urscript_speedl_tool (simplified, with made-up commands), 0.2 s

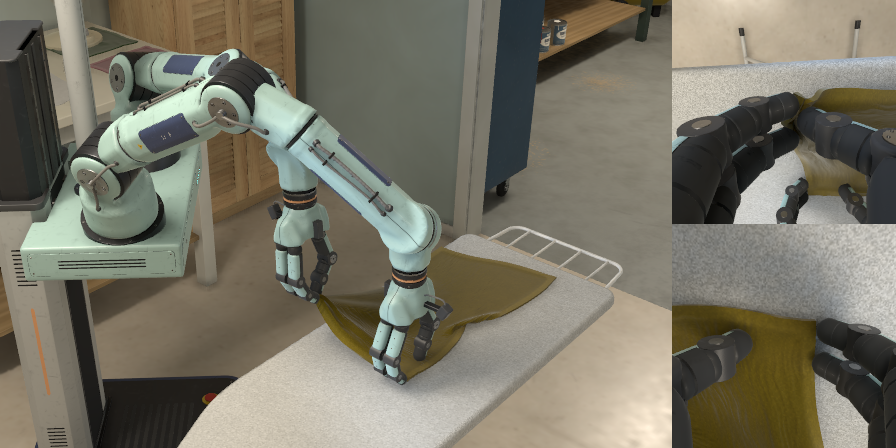R 127 1048 1345, 2 100 2, -67 2 -74, 50, tips 0 -37 177, 15 35 178, -15 35 178. L -54 959 1437, 5 99 -9, 67 3 74, 0, tips 0 22 175, 15 2 176, -15 2 176. Camera 1950, 0 49 87, 100 0 0

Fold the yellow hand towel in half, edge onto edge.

right: speedl(in_tool([-0.003, -0.001, 0.002, 0.00, 0.00, 0.00]), a=5)
right: rq_move(205)
right: set_thumb([0.000, 0.011, 0.001])
right: set_index([0.000, -0.009, 0.000])
right: set_middle([0.000, -0.005, 0.000])
left: speedl(in_tool([0.000, 0.000, 0.000, 0.00, 0.00, 0.00]), a=5)
left: rq_move(255)
left: set_thumb([0.000, 0.000, 0.000])
left: set_index([0.000, 0.000, 0.000])
left: set_middle([0.000, 0.000, 0.000])
